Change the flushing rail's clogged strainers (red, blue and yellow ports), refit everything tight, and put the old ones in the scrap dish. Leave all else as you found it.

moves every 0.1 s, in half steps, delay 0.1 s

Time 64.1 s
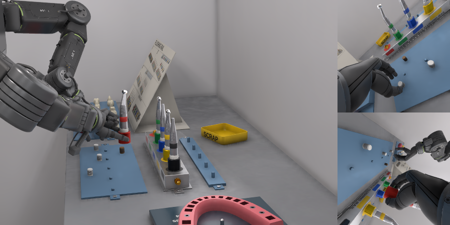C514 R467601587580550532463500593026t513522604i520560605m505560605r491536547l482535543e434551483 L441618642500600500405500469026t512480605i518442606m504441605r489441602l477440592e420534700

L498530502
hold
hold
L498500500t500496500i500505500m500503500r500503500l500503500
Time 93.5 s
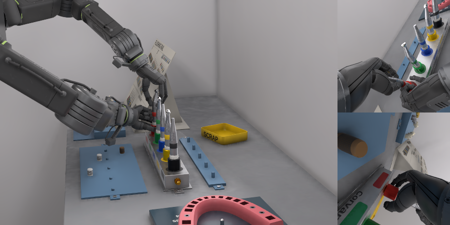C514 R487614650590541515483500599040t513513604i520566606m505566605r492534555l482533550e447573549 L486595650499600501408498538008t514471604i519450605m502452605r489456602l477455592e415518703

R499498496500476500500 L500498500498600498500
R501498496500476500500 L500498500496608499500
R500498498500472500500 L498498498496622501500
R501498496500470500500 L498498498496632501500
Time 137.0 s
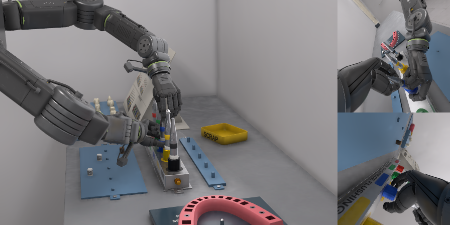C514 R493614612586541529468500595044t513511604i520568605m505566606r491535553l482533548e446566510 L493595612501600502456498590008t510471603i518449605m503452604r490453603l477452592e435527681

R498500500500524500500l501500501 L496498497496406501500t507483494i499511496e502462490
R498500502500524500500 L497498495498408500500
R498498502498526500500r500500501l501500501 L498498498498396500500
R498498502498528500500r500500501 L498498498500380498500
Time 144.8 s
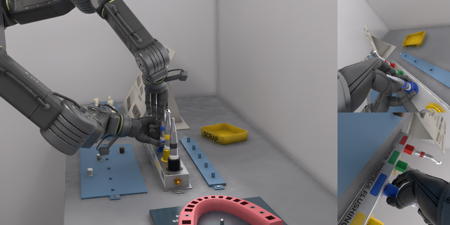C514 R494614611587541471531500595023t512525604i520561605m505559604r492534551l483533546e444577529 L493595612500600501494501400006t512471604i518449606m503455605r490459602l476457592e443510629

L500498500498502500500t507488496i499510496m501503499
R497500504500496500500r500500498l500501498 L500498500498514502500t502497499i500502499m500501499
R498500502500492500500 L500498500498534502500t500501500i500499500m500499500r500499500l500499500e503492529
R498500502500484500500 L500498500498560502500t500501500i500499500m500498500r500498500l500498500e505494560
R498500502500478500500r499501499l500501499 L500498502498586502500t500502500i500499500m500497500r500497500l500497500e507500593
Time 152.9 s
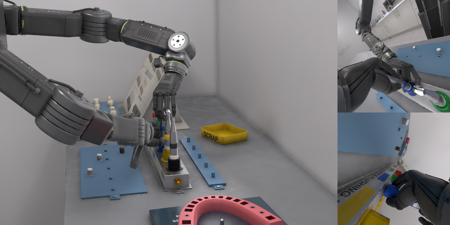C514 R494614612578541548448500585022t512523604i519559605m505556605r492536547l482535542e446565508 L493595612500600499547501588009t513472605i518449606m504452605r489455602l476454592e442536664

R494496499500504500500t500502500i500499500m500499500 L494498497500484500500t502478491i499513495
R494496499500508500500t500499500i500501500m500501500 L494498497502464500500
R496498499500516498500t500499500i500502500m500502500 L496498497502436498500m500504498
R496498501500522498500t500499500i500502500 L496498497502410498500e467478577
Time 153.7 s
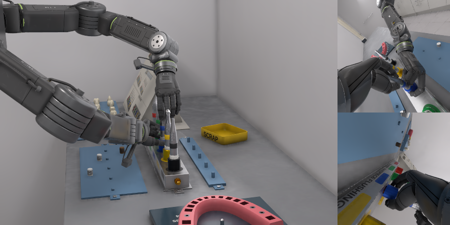C514 R494614612584541536461500592032t512518605i520564605m505560606r492536547l482535543e447565510 L493595612500600502486498599007t510471605i519449605m503452605r489455602l476454592e436531679

R498500500500524500500t501498500i500499500r500499506l501499505 L499498496496402499500t506479491m501505498
R500498498500522500500 L498498498498412500500e506396456
R500500500500520500500 L496498497498418500500t507478491e505450472
R498500500500520500500t500501500 L498500498500420500500
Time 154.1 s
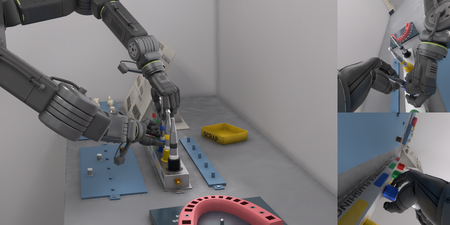C514 R494614612588541523475500597041t513512604i520566605m505565605r492534553l482533548e448565512 L493595612500600501434499575007t510471604i519450605m503452605r489455602l476454592e436512677

R498498502500522500500r500500501l500500501 L498500498500406500500
R497498504500528500500r499500502 L500498498500386498500
R498498502500532500500 L500498498500368498500t508479492m501506498e529534454
R498498502500534500500r500500501 L501498496501360496500e536520425
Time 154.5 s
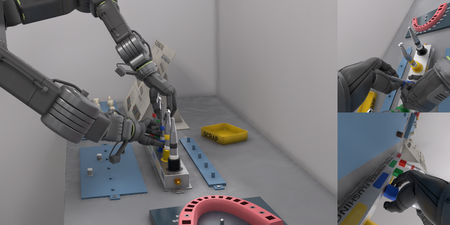C514 R494614612590541512487500599040t513513604i520566605m505565605r492534555l482533550e448567515 L493595612499600501406498534007t511470604i519449605m503451605r489455602l476454592e437513676

R498498502500534500500 L500498498501358496500e540512402
R500500502500534500500 L500500498502358498500e536490379
R498500502500534500500 L500500498502358500500e530476357
R500500502498534500500t500502500i500499500m500499500 L500498498502360500500t508478491i498513495e521474353
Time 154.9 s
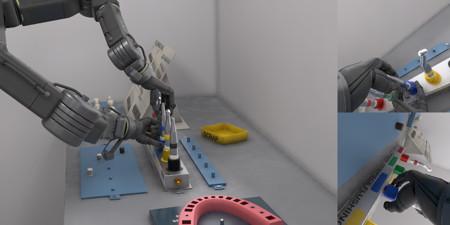C514 R494614612591541495506500600040t513513604i520566605m505565605r492534555l482533550e447570520 L493595612499600499409499458008t512471605i519449605m503452605r489455602l476454592e442515663

R500500502498532500500t500505500i500495500m500496500 L500498498502368498500e510480357
R499500504498528500500 L500498500502380498500e501486364
R501498504500524500500t500504500i500495500m500496500 L500498500502402498500e493490383
R501500504500516500500t500504500i501500500m500496500 L500498500500428500500t506481493i499511496m500504498e492496409
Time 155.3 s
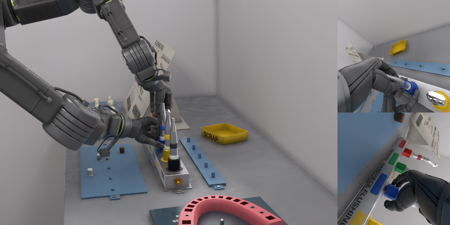C514 R494614611589541478524500597034t513516604i520562605m505562605r492534555l482533550e446574526 L493595612499600500461500408008t513471605i518449605m503452605r489455602l476454592e444511641

R500500502m500496500 L500498500500466500500t503492498i499505499m500501500
R500500502500500500500t500504500i500501500m500496500 L500498500500502500500t500501500i500499500m500499500e498496489
R498498500500490500500t500504500m501501500 L498498500500540500500r500499500l500499500e504496533
R498498500500482500500 L498500502500572502500t501501500i500498500m500498500r500497500l500497500e505496572
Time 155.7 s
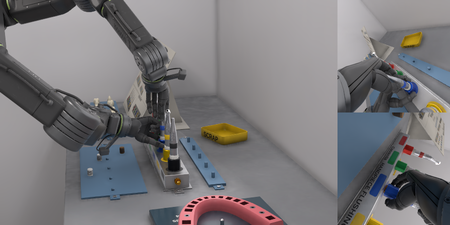C514 R494614611587541472530500595028t513520604i520562605m505559605r492534555l482533550e446575529 L493594612500600500488500401009t512472605i518449606m503452605r489455602l476454592e443509630

R498498498500474500500t500502500i500498500m500498500 L496500499500602502500t501501500i500497500m500497500r500496500l500496500e504504609
R498500498500470500500t500510497i499494499m500494498r500500498l500500499 L498498500500622500500t501504500i500495500m500495500r500494500l500494500
R498500498500468500500t501517495i499490498m499490497l500500498 L496498499498632500500t500509499i500491500m500490500r500491500l500490500e491502624
R498498498500466500500t501520494i499490498m500490497r500500498l501500498 L496498497498638500500i500494500r500490500l500490500e485526640
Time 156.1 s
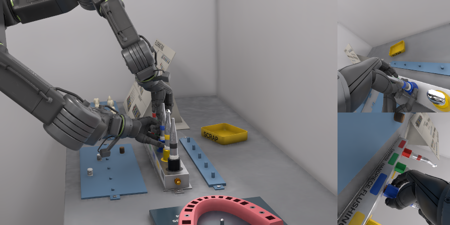C514 R494614611590541483519500598026t513521604i520562605m505559605r492534555l482533550e447573525 L493595612499600501443500418016t513475605i518446605m503448605r489452602l476450592e444508644

R496498497500466500500t502520494i499490498r500500498l501500498 L494498497498640500500t500505499r500491500l500491500e477544646
R496498497500464500500m500491497r500500498l501500498 L496498499498640498500t500501500l500494500
R496498497500464500500r500500498 L495498503500640498500t500499500
R496498497500466500500t501515496i500493499m499493498r500500498l500500498 L495498503500640500500e466508583
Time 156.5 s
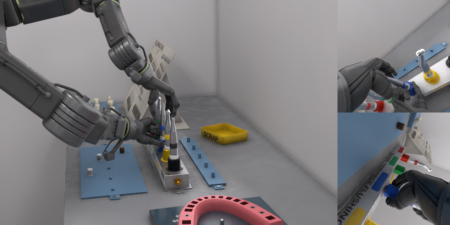C514 R494614612591540500500500600023t513523604i519560605m506557605r492534552l483533547e448570518 L493595611499600500402499481030t513483604i518440605m503440605r489441602l476439592e441512666

R496498497500470500500r500500498l500500498 L495498503500626500500
R496498497500474500500t502516495i499492498m500492497r500500498 L498498502498606500500
R496498497500478500500t501515495i499493498m500493497r500500498l500501498 L500498502496590497500e494496509
R496498497500480502500r500500498 L504496501496584497500e493544527
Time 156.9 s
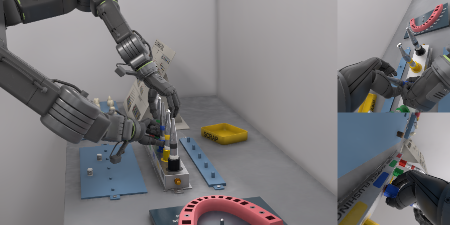C514 R494614612590540516482500598023t513523604i520560605m505557605r492534550l483533545e448566514 L492595612499600502414498551029t513482604i518440605m503440605r489440602l476438592e436512676

R496498497500478500500t501517495i500492498m500492497 L502496498496586497500e490602545
R496498499500476500500t502518494i499490498m500491497r499501499l500501499e499496492 L500496500498594500500e491636539
R496498499500474500500t502519494 L495498503498606500500t500495500i499505500m500505500r500504500l501506500
R494498499502472500500 L495498503498620500500
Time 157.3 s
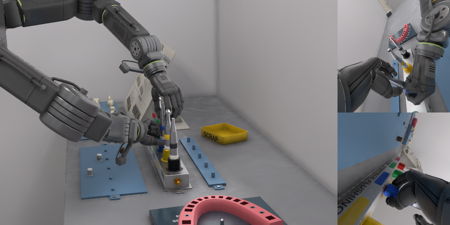C514 R494614612587541527470500596023t513523604i520560605m506557605r492534548l482534543e448565511 L493595611500600501447499585029t513482604i518440605m503440605r489440602l476438592e435522681

R494498497502470500500r500501499 L494498501496626499500t500495500i500506500m500505500r500504500
R495498495500470500500 L494498497496624499500t500496500i500506500m500505500r500504500l500505500
R494498497500474500500 L494498497496604499500t500497500i500506500m500505500r500504500l500505500e539520408
R494498497500480500500 L494498497498580500500t500497500i500506500m500505500r500504500l500505500
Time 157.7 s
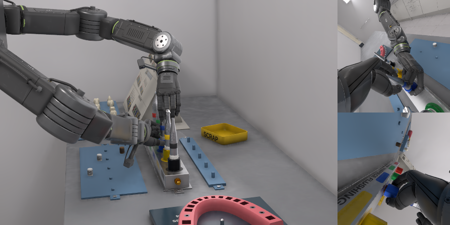C514 R494614612582541541456500590023t513523604i519559605m506557605r492536547l482535543e447565509 L493595612500600500511500599018t513476604i518446606m503446605r489445602l477444592e438537675

R494498499500490500500t501510497i500495499m500495498 Lt500496500i500501500m500505500r500504500l500505500e522486445
R494498499500498500500t500499500i500499500m500499500 L496496499502508498500t500501500m500505500r500504500l500505500
R494498501500508500500i500501500m500501500 L496496501502470498500i500500499m500505500r500504500l500505500
R494498501500516500500t500499500i500502500m500502500 L496496501502436498500m500505500r500504500l500505500
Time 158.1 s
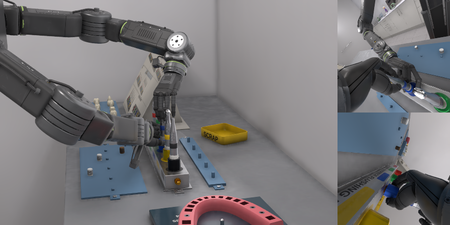C514 R494614612578541547448500586024t513522604i519560606m506557605r492536547l482535543e446565508 L493595611500600499543501590012t513475605i518448606m503452605r489450602l477451592e442536666

R496498501500524500500t500499500i500502500m500502500 L496498501502406500500t500495499i500504499m500501499r500506500
R495498503500530500500t500498500i500503500m500503500 L498498502500384500500t501487497i500507498m501502498e463456581
R497498504500530500500t500493500i500506500m500507500r500500502l500500502e511492518 L498498502498376500500t502480494i499511497m501504497
R497498504500528500500t500493500i500504500r500499503l500499503 L496498499496382497500t503479492i499512496m501506497
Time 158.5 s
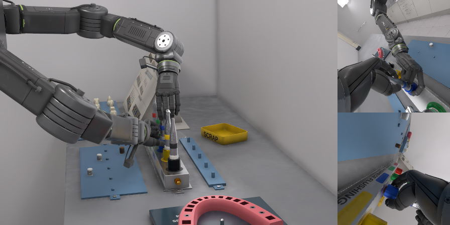C514 R494614612583541539458499591030t512519604i519562606m506560606r492536547l482535543e447565509 L493594612500600502501498600010t512474604i518450605m503454605r489456602l477455592e438533677

R498498502498526500500i500501500m500504500r500499506l501498503 L496498499496392497500t504481493
R498500500498524500500t500498500r500499505l500499504 L496498499498404500500e505382462
R498498500500522500500r500500503 L494498499498414502500e505412462
R498498500500520500500i501500500r500500502l500500503 L494498499498420502500i499512495e504466480
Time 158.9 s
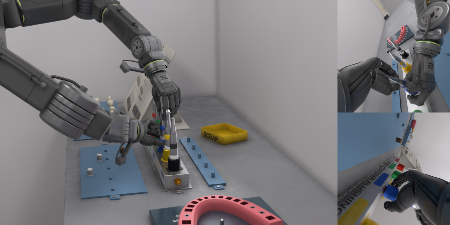C514 R494614612588541525472500596040t512513604i519566606m506566606r492534552l482533546e449564512 L493594612501600502441499581008t511472604i518450606m503454605r489457602l477455592e436516679

R498500500500520500500r500500502 L494498497498418500500
R498500502498524500500 L496498497498402498500
R497498504500528500500l500500501 L498498498498382498500t506482493m500508496e521536473
R497498504500532500500r500500502 L498498498498366498500
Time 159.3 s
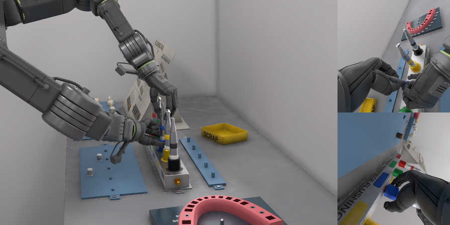C514 R494614612590541515484500599040t512513604i520566606m506566606r492534554l482533549e449565514 L493594612499600501411499546008t510471604i518450605m503452606r489457602l477455592e436512677

R498498502500534500500r500499502 L498498498500360498500e537518421
R498498502500534500500 L498498498500358498500t507482493m501506497e539508399
R500500502500534500500 L498498498502358500500e536484372
R500500502500534500500 L498498498502358500500e529474355
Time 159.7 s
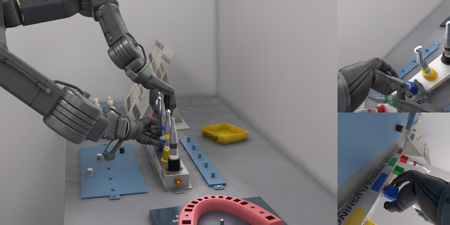C514 R494614612591541498502500600041t512513604i520566606m506566606r492533556l482533550e448569519 L493594612499600500404499474007t510472604i518450605m502454605r489457602l477455592e441516667

R499500504498534500500t500503500i500496500m500497500 L498498498502358500500e517472353
R500500502498532500500t500505500i500494500m500494500r500501500 L498498498502368500500e508482359
R502498502498528500500i500494500 L498498498502382500500t508481493m501505498e496484367
R499500504500522500500t500505500i500493500m500494500 L498498498500408500500e494492389
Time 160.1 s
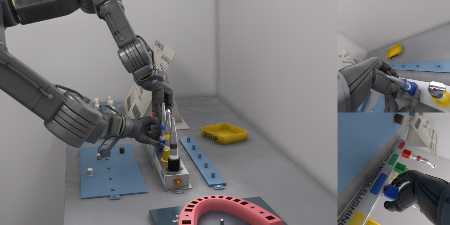C514 R494614611589541481521500598036t512515604i520563606m506563606r492533555l482533550e447572526 L493594612499600500450500414007t511472604i518450605m503454605r489457602l477455592e444511645

R500500502500516500500t500504500i500498500m500494500 L498498498500432500500e491498415
Rt500504500m500494499 L498498498500460500500
Rt500504500m500500499 L498498498500480500500
Rt500502500i499499499 Lt510481492i498512495
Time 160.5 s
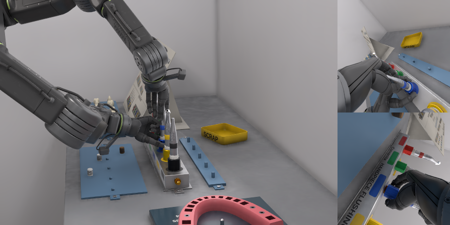C514 R494614612587541472531500595027t512520605i521561606m506558606r492534555l482533550e447574530 L493594612500600500491500400008t510472604i518450605m503454605r489457602l477455592e443510630

Rt501507498i499492498m499494498
R500498500t502514496i499488497m499489497r500500498l501500498
Rt502520494i498485497m499486496
R498498500500498500500m500488496r500500498 L498498498498502502500t505490497i500506498m500503499
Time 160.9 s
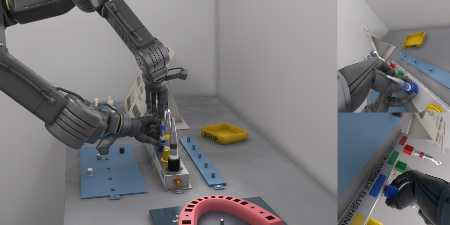C514 R494614612587541471531500595025t512522604i520560605m505557605r492534555l482533550e447575530 L493594612500600501494501400008t511472604i517450605m503454605r489457602l477455592e443510629

R496498497500494500500i498487497m500490496r500500498l501500498 L498498498498508502500t500499500i501500500m500499500
R496498497500484500500t502520494i499488497r500500498 L498498498500520502500t500501500i500499500r500499500l500499500e503500519
R496498497500474500500r500500498l500500498 L496498497500534502500t501501500i500498500m500498500r500498500l500498500e504498533
R497498495500466500500 L496498497500548502500t501501500i500497500m500498500r500497500l500497500e507502550
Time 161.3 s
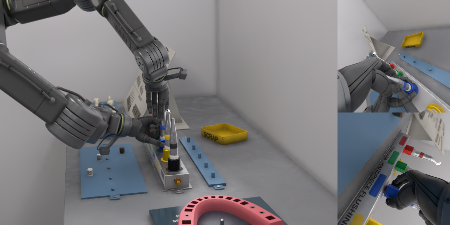C514 R494614612587541474529500596023t512522604i520559606m506556605r492534552l483533547e447574529 L493594612500600500489501401011t509475604i517449605m503453605r489457602l477455592e443509630

R495498495500458500500t502519494r500500498l500500498 L494498497498560502500t501502500i500497500m500497500r500496500l500496500e507502562
R495498495502452500500 L494500497498566502500t502508500i500492500m500488499r500489500l500489500e505506570
R495498495502448500500 L494500497498570500500m501487499l500486500e503508574
R495498495502448500500t501518494r500500498l500501498 L496498497500570500500t502504500m500491500r500490500e500506569
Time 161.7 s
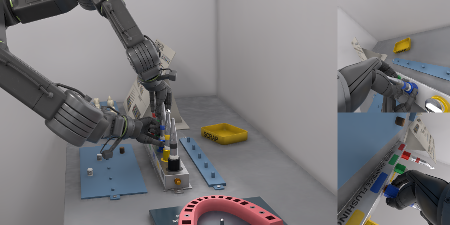C514 R494614612591541492508500600022t513523604i520559606m506556605r492534550l482533545e448570521 L493594612500600500460500408018t510477604i517445605m503448605r489451602l477450592e443508639

R497498495500448500500 L496498499500570500500m500497500r500493500l500493500
R497498495500448500500 L496496499500570500500t501493500i501504500m500504500r500504500l500505500
R497498495500448500500r499501499l500501499 L496498501500570500500r500504500l500505500e491496561
R497498495500450500500 L496498501500568500500i500504500m500504500l500505500e491512572
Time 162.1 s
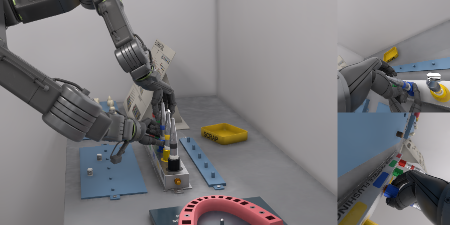C514 R494614612590540519480500598022t513523604i520559606m506556605r492534548l482534543e449565513 L493594611500600501428500431028t512481604i517441605m503440605r489442602l477439592e443508649

R497498495500454500500 L496500501498562500500t500496500i500504500m500504500r500504500l500506500e492532578
R495498495500460500500 L498500502498552500500t500497500i500504500m500504500r500504500e493540570
R494498497500470500500r500501499 L498498502498538500500t500497500i500504500m500504500r500504500l500506500
R494498497t501509498i499494499m499495499 Lt500497500i500504500m500504500r500505500l500506500e496524532
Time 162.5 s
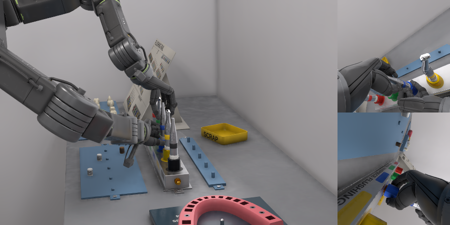C514 R494614612582540541455500589022t512523604i521559606m506556605r491535548l482535543e447565509 L493594611500600501408500461016t513474604i518447605m503445605r489448602l476448592e442511660

R494498499500496500500t501500500i500500501m500499500r500499500 L496498501500504500500t500501500i500504500m500504500l500506500
R494498499500510500500t500499500i500501500m500501500r500499501 L496498499500484500500m500504500r500505500l501505500
R494498501500522500500t500499500i500501500m501501500 L498498500500466498500i499500500m500504500r500505500
R493498503500534502500t500498500i500502499m500502499 L498500500500452500500i500499500m500505500
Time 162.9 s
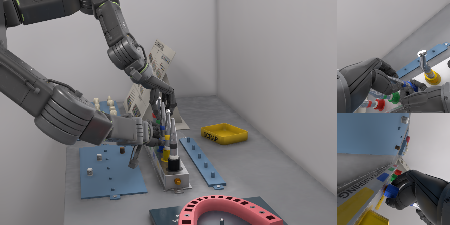C514 R494614612579540545451500587025t512521604i521560607m506557606r491535547l482535543e446565509 L493594612500600500406500467012t513475604i518449606m503450605r489454602l476454592e441513664

R491498502497542504500t500498499i500503499m500502499 L496500499500440500500t500496499i500504499m500501500r500501500l500499500e514502448
R489498502497548504500t500492500i500506499m500509499r500500502l500499503e521488532 L496500499500434500500t501488497i500508498m500502499e513486431
R489500502497550504500t501492500i500504500m500507500r500501504 L496498499500430500500t502480493i499512496m500504497e511476419
R491500502497550504500r500499505l500499505 L496498499500430498500t502480493i499512496m501506497e508484422
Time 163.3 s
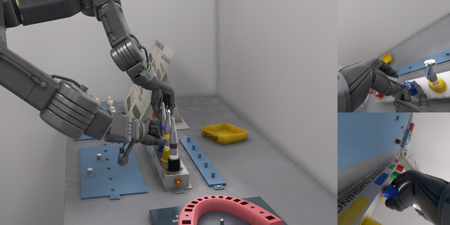C514 R494614612586542528470499595032t512518604i521564605m506561605r491535548l482535543e449563512 L493594612499600500420499441011t513473604i518450606m503451606r489457602l477455592e443514657

R493500503497550504500t500498500r500500502l500500503 L498498502500430498500t502488496i499509497m501504498e507494426
R493498507499550504500i499500500r500500502l500500502 L498498502502430500500t503487495i499510496m501506497e503496427
R495498507500552502500r500500502l500500501 L498498502502428500500t503485495i499511496e500494421
R495498507500550502500t500506500i500494500m500495500r500499503l501499502 L498498500500432500500t503482493i499512495e499494418
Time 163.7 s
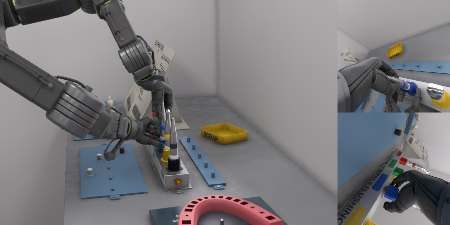C514 R493614612590544502497500600041t513512604i520566606m506565605r492534552l482534548e450566518 L493594612500600500449500414009t512472604i518450606m503450605r489456602l477454592e444511645

R495498505500546502500l501499502 L498496500500438500500e494492422
R495498505500538502500i500494500m500495500 L498498500500448500500e492496433
R495498505500528502500t500504500i500496500m500495500 L498496500500460500500i498511496
R497498504500518500500t500503500i500499499m500495500 L498498500500474498500e496504467
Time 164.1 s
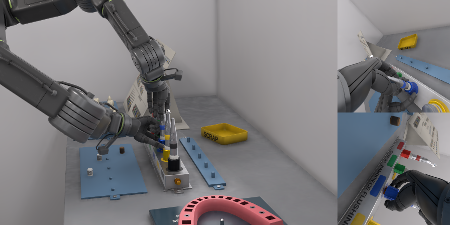C514 R492614612587546479523500597032t513517604i520561606m506561605r492533555l482533550e449571527 L493594612499600500483500401008t512472604i519451605m503450605r489456602l477454592e443510633

Rt500503501m499500500 Lt504489496i498508497m500505497
Rt500502500i499496499m499498499 Lm500505498
Rt501510498i499492499m499494498r500501498l500500499
Rt502518495i498488498m500489497r500500497l500500498 Lt504488496
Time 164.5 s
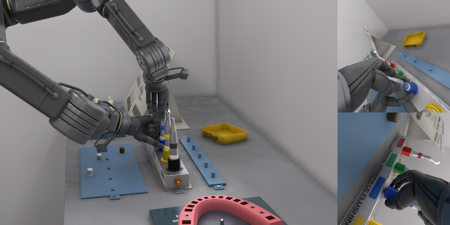C514 R492614612585546473531500595029t512519605i520561605m505560606r492533555l482533550e448572530 L493594612500600500494500400009t512472604i518450605m503450605r489456602l477454592e443510629

Rt502519494i498488497m500489496l501500498
Rt502520494i498487497m500488496r500500498l501500498
Ri499487497r500500498l501501498
Rr500500498 Lt502494498i500504498m500502499
Rm499489496r500500498l500500498 Lt499500500i500501500m500501500
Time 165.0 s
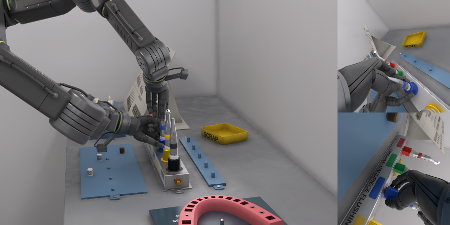C514 R492614612585546473531500595026t513520604i520559605m506558605r492534552l483533547e448572530 L493594612500600500494500400009t512472604i517450605m503451605r489456602l477454592e443509629

Lt500501500i500499500m500499500r500499500l500499500
Rr500500498l500500498 Lt500501500i500498500m500498500r500498500l500498500
Lt501502500i500498500m500497500r500497500l500497500
Lt501503500i500497500m500497500r500496500l500496500
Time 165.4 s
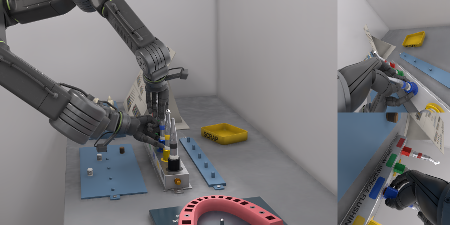C514 R492614612585546473531500595026t513520604i521559605m505558605r492534550l482533545e448572530 L493594612500600500494500400013t511474604i518449605m503449605r489455602l477454592e443509629

Rt501520494r500501498l500501499 Lt501508500i500491500m500491500r500489500l500489500
Lt500513501i500486500m500486500r500480500l500484500
Lt500513501i500486500m500485500l499482500
Ll500488500
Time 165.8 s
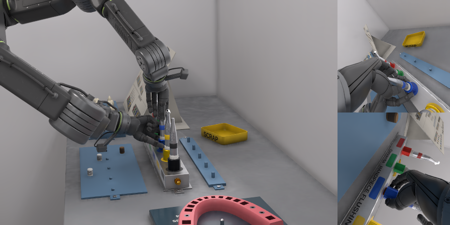C514 R492614612585546473531500595026t513520604i521559605m505558605r492534548l482534544e448572530 L493594612500600500494500400028t512481604i518440606m503441605r489444602l477443592e443509629

Lr500493500l500492499
Rr500501499l500501499
Li500499500
hold
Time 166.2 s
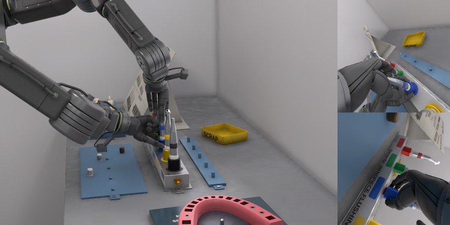C514 R492614612585546473531500595026t513520604i521559605m505558605r492535547l482534543e448572530 L493594612500600500494500400046t512490605i518432605m503431605r489431602l477430592e443509629

R498498498498498500500 L498492500
R498498498498490500500 L498484500
R499498496500478500500 L498476500500502500500
R499498494500466500500 L496472499500504500500e494480499
R499498492500458500500 L496468499500508500500e493476505
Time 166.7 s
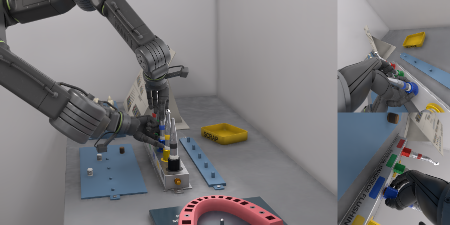C514 R492614612586546476527500596026t513520604i521559605m505558605r492535547l482535542e449571528 L493593612500600500494500400047t512491605i518431605m503431605r489430602l477429591e442508629

R499498492500454500500 L498466502500514500500e496476513
R499498492500452500500 L498462502500524500500e495474526
R499500492500452500500 L498460502500534500500e495472536
R499500492500452500500 L498458502500540500500e494470542
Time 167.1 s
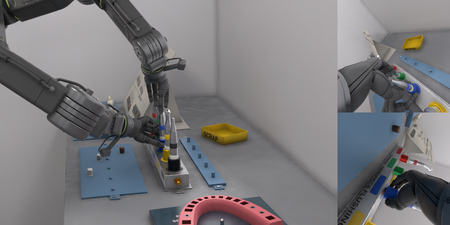C514 R492614612589546497503500600026t513520604i521559605m505558605r492535547l482535542e450567520 L493587612500600500487500401047t512491605i518431605m503431605r489430602l477429591e441504631

R499498492500452500500 L498454502500544500500e493470550
R501498492500452500500 L498454502500546500500e492474553
R501498494500452500500 L498454500500548500500e492478557
R501498494500452500500 L498454500500548500500e490478555
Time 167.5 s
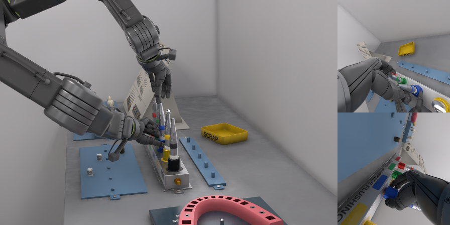C514 R492614612587546521477500597026t513520604i521559605m505558605r492535547l482535542e450562513 L493580612500600500464500407047t512491605i518431605m503431605r489430602l477429591e440498638

R501498494500452500500 L498452500500546500500e486470544
R501498494500460500500t500520493r499501500 L498454502500544500500e480462533
R501494496500474500500 L498456502500542500500e478462529
R500492498 L496462501500538500500
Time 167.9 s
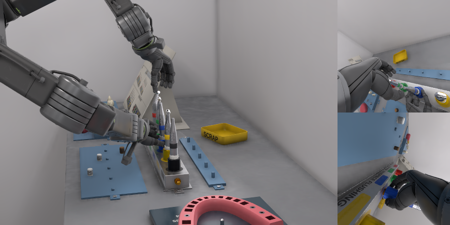C514 R492614611578546542453500588026t513520604i521558605m505558605r492535547l482535542e449560509 L493573611500600501440500420047t512491605i518431605m503431605r489430602l477429591e438493646

R500488500 L496470501500530500500
L498478502500520500500
L498488502
R498496500
